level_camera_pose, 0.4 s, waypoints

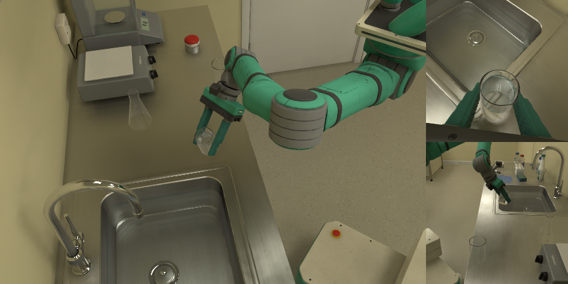R -64 949 829, -40 83 -39, -70 0 71, 55. Camera 1966, -3 75 66, 100 4 0
R484737457460583461430500571055

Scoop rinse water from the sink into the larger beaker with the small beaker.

R491735480457583465437500578044
